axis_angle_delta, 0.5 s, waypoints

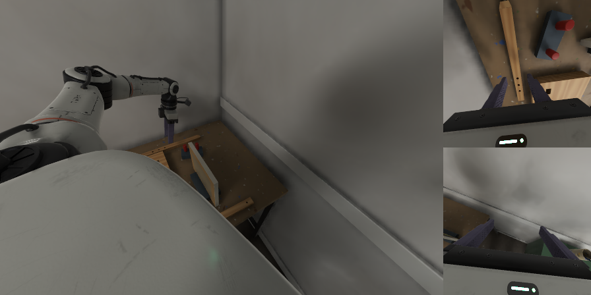R 314 -179 1242, 64 0 -76, 0 -100 0, 128. L 344 666 839, -25 6 -97, -26 -96 1, 56. Base. Head 45 45. Camera 127 58 1346, 50 50 -71, 71 -71 0

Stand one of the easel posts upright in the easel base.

right position: 0.0 0.0 0.0
left position: -0.9 0.3 -6.3; rotation: 0.93 -0.35 -0.09 0.7
base: 0.0 0.0 0.0
head: -0.1 0.0
